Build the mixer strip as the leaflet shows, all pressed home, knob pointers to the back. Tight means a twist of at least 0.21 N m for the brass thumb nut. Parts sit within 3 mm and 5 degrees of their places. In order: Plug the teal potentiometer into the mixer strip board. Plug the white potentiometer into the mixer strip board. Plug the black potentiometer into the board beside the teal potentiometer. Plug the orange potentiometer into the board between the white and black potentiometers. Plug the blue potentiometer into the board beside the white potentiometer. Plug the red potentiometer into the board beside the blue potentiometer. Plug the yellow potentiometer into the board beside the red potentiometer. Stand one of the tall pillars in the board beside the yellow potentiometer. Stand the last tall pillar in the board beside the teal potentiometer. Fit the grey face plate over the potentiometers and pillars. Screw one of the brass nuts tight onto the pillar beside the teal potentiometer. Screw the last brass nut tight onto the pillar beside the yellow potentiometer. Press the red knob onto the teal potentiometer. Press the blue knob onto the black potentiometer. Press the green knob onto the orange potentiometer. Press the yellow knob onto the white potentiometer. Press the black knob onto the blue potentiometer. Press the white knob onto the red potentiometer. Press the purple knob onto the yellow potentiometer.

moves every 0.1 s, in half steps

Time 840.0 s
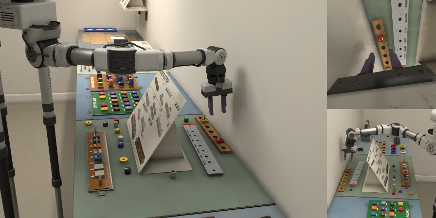C523 R561635565515599503404515478040e472574521

R497584499
R498558501
R501538502
R500518500
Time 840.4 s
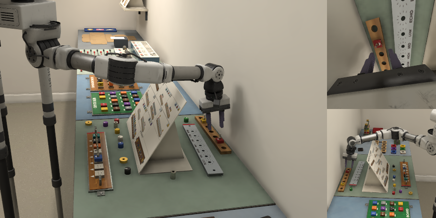C523 R561649565515599503404516479040e472581521

hold
hold
hold
Re504486503
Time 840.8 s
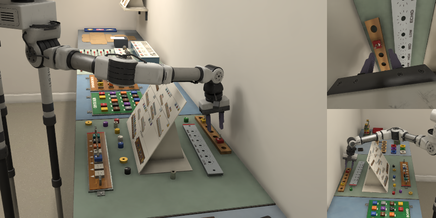C523 R561650565515599503404516479040e472581521

R500500500
R499500498501500502500e505442513
R499502498e508422523
Re507432526
